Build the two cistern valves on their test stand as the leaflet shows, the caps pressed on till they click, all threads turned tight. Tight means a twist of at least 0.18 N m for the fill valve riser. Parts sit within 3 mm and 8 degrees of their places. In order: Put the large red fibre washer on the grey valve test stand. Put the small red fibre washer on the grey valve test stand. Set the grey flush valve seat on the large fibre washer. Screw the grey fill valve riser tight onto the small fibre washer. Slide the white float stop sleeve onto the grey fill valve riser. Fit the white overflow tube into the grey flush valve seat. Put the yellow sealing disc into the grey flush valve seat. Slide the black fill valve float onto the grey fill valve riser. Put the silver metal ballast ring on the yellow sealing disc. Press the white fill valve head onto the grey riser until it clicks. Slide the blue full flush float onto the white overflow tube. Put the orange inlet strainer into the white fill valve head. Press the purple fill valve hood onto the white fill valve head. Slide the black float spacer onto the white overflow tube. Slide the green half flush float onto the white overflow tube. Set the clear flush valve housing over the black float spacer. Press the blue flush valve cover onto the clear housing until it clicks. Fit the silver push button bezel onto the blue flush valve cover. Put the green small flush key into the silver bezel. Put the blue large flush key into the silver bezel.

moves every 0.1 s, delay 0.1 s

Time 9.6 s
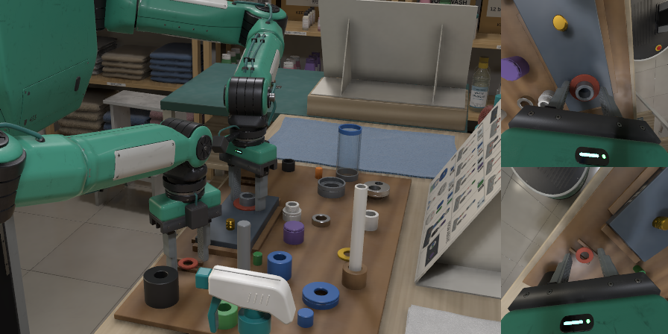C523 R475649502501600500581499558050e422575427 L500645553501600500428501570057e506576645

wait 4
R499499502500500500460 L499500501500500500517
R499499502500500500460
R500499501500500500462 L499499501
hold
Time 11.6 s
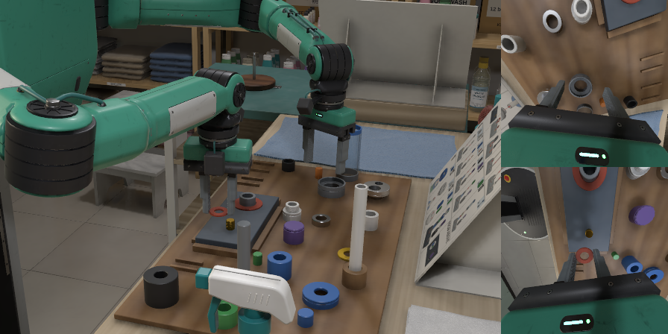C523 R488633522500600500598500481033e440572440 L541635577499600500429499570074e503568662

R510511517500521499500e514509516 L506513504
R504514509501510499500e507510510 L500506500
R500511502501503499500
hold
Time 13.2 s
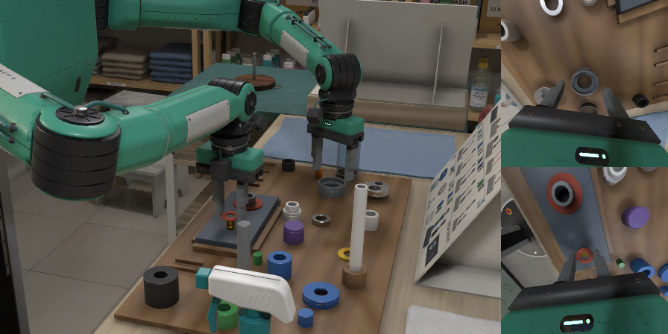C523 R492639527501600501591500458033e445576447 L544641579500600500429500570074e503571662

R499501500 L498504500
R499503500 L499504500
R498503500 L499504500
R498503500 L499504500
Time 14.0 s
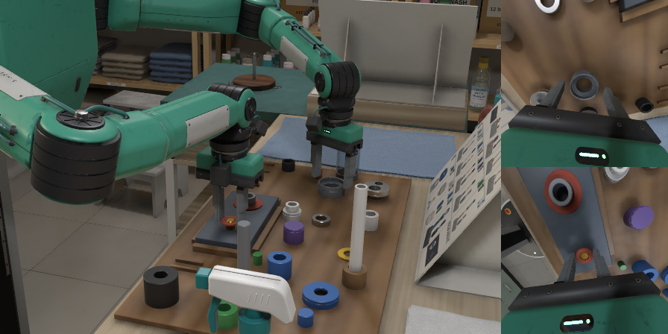C523 R492642527501600501591500458033e445577447 L543644579500600500429500570074e503572662

R499504500 L499504500
R499503500 L499504500
R499503500 L499504500
R499503500 L499504500
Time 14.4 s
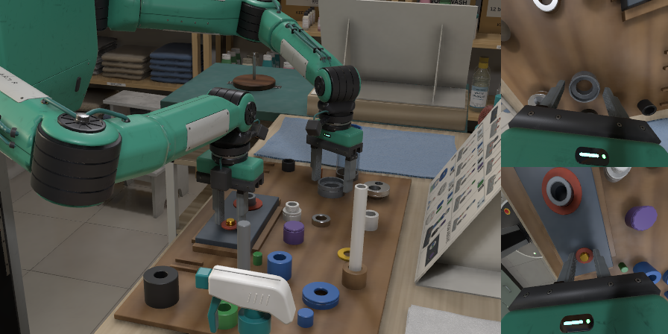C523 R492644527501600501591500458033e445578447 L543646579500600500429500570074e503574662

R499504500 L499504500
hold
L499501500
R499500500
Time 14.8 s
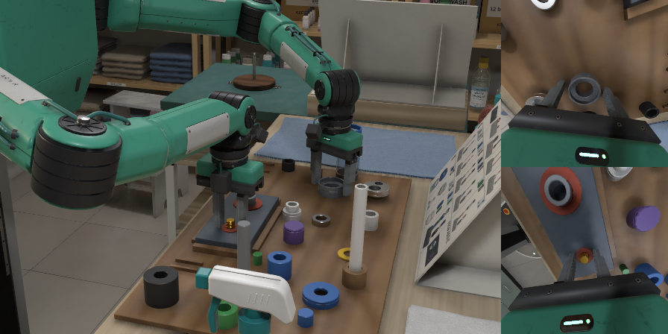C523 R492645527501600501591500458033e445579447 L543648579500600500429500570074e503575661

hold
hold
R499500500500500500517 L499498500500500500460
R499499500 L499498500500500500460
L499499500500500500460
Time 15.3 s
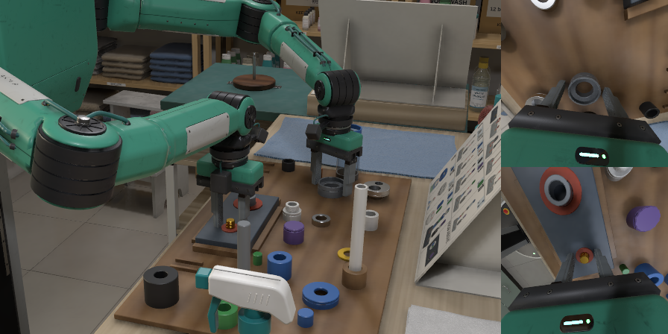C523 R492645527501600500591500458048e445579447 L543648579500600500429500570061e503575661

L498499500500500500490
R499494499500499500500 L498499500500500499490
R499484497500498500500 L499499500500500499490
R500472488500491500500 L499494500500500500500
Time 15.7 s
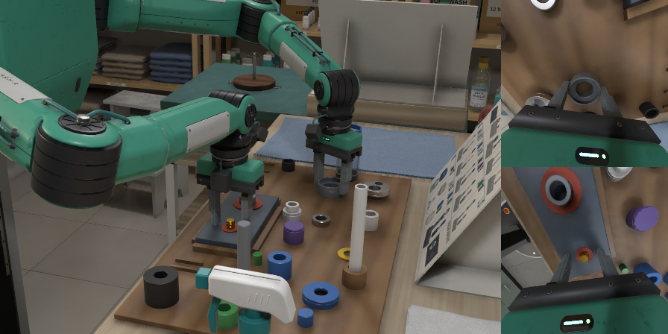C523 R492644527501600500591500459050e445578447 L543648579500600500429500570057e503575662

R502463473500480500500 L498486499
R504458461500472500500 L488476493500501500500
R504460454500467500500 L470470483500502500500
R504463452499465500500 L456470474500503500500
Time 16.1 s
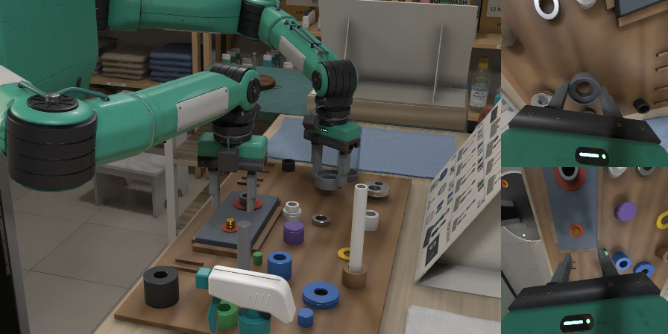C523 R494628515500600501599500488050e440570440 L540642577500600500429500571057e503573662

R505467452499465500500 L447474470500503500500e505489486
R505470453499465500500 L443481467500503500500
R505473453499465500500 L442486467500503500500
R505479454499466500500 L444494468500503501500
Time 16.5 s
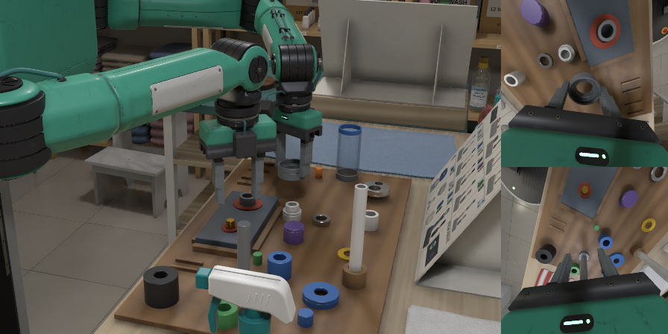C523 R497614492500600500590500544050e427561430 L516631562501600500433501574057e505568655

R505485458500468500500 L448501470500503501500
R504495468500475500500 L461509478e503507473
R502506483499486500500 L479514489e501507484
R500510495499495500500 L493512498
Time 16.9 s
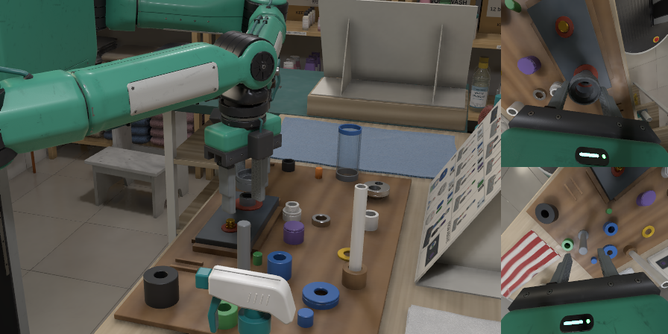C523 R498611479500600501570499571050e422560426 L500633553501600500435500576057e507570646

L498507502
hold
R499498501
hold
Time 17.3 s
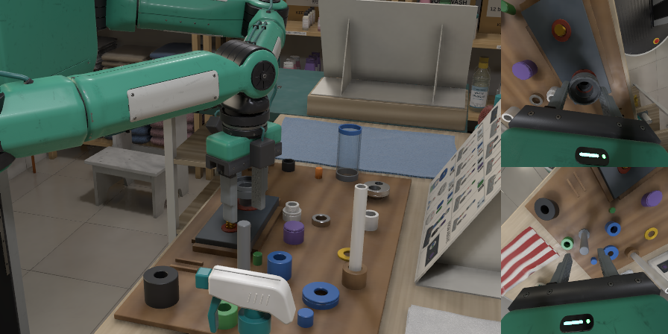C523 R498613478500600500568500573050e421561426 L499636552500600500435500576057e507572645

hold
L500499501
R499499502 L501499502
R499499502
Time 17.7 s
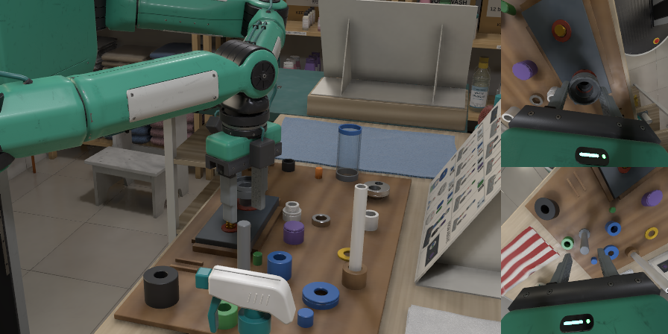C523 R499613478500600500569500573050e421561426 L500636552500600500435500576057e507572645

hold
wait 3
L498500501
L498502501
L499503500
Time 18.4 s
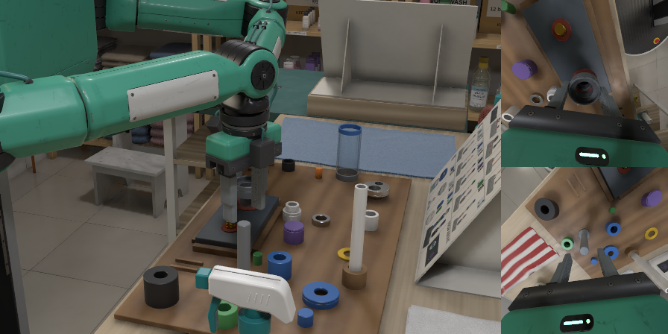C523 R498613478500600500569500573050e421561426 L500636553500600500435500576057e507572645

L499504500
L499504501
L499504501
L500504501
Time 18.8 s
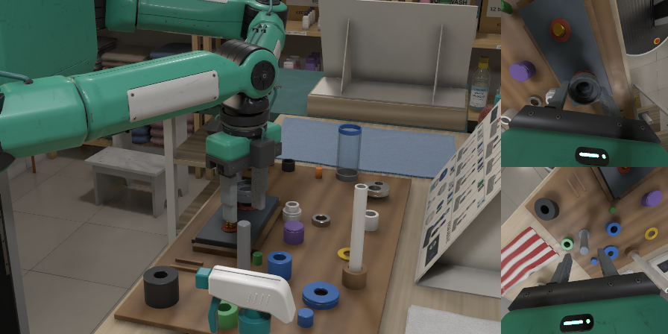C523 R499613478500600500569500573050e421561426 L500639552500600500435500576057e506573645

L500504501
L499504501
L499504501
L499504501
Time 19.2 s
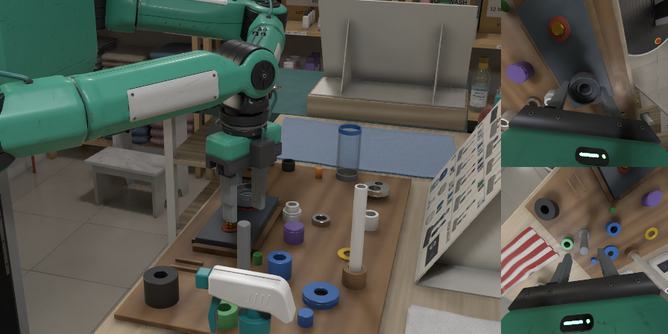C523 R498613478500600500569500573050e421561426 L500641552500600500435500576057e506574645

L499503501
hold
hold
R499504501500499500486
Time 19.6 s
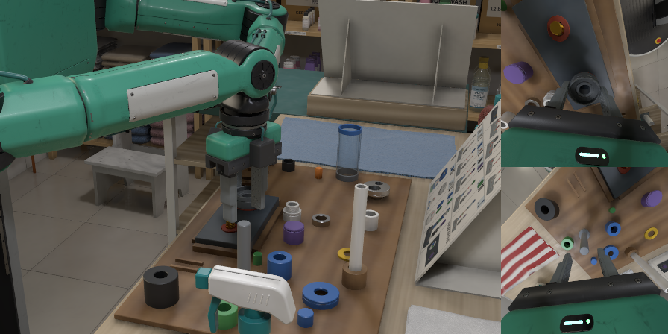C523 R498613478500600500569500573050e421561426 L500642552500600500435500576057e506575645

R499509501
R499517501
R499522501
R499525501
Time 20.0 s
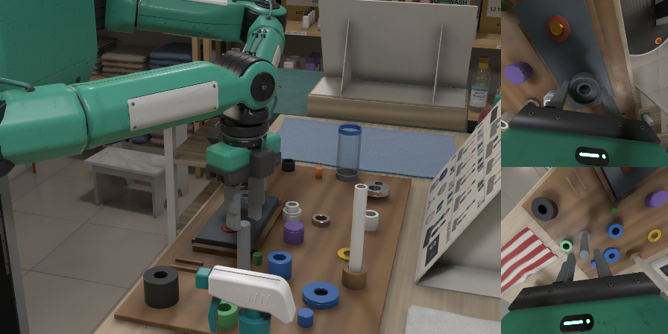C523 R498618478500600500568500573036e421562426 L500642552500600500435500576057e506575645

R499523501
R499518501
R499511501
hold
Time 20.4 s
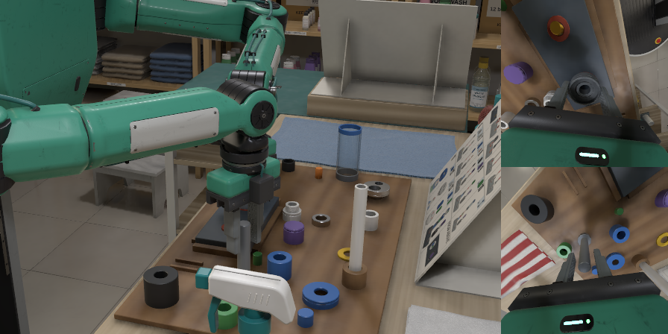C523 R498627478500600500568500573036e421567426 L500642552500600500435500576057e506575645

hold
hold
R499499501499500500464 L499500501500500500517
Re504497502
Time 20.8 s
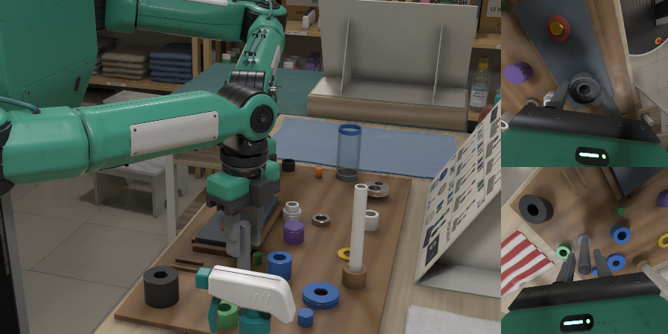C523 R498628478500600500568500573034e421567426 L500642552500600500435500576057e506575645

R499499502500500500500
hold
R499493501 L499493501
R499484500 L499484501
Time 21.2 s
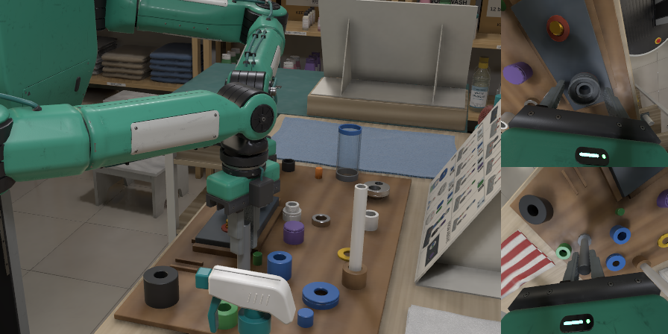C523 R498628478500600500568500573019e421566426 L500642552500600500435500576074e506575645

R499473503500498500500 L505476500499499501500
R498465507500495500500 L514472497497496503500e501488504
R498464517500487500500 L529476494493491507500e500493507
R496468531500476500500 L546483490489485510500e499502507
